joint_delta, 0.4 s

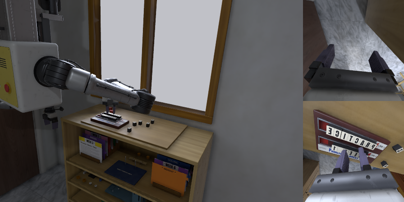R joints 64 36 -79 119 70 -95 40, 419 -117 886, 0 0 -100, 64 -77 0, 29. L joints -18 45 -12 120 36 -87 29, 278 353 694, 0 0 -100, 0 -100 0, 94. Torso joints 315. Base. Camera -394 -975 1326, 79 54 -29, 58 -81 6

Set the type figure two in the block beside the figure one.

R463560552488491496889500 L500500500500500499500500 B500500500
